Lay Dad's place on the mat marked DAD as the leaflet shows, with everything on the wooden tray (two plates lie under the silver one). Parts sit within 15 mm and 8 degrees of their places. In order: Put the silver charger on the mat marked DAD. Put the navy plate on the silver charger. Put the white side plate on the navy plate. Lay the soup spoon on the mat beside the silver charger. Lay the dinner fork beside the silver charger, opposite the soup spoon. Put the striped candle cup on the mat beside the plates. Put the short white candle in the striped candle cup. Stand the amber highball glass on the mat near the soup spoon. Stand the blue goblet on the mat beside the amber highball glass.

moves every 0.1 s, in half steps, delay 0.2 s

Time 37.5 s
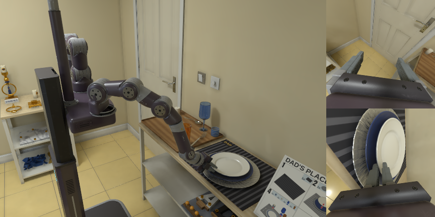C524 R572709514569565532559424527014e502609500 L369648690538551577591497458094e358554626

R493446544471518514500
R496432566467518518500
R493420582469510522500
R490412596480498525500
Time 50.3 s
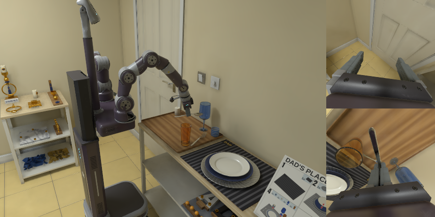C524 R549675604520596520487483598007e488573576 L389685738538551577591497458094e379591674

B494426501
B493425501
B493424501
B494425501
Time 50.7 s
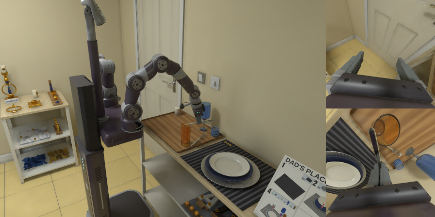C524 R563675576520596520487483598007e503573548 L403685710537551577591497458094e393591646

B494425501
B493425501
B494427501
B494429501
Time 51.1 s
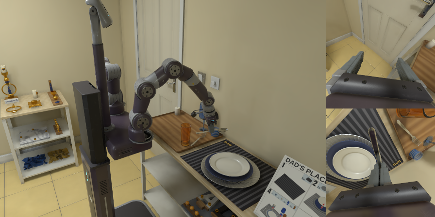C524 R578675548520596520487482598007e518573520 L418685682537551578591497458094e408591618

B494431501
B494434501
B495437500
B495442500
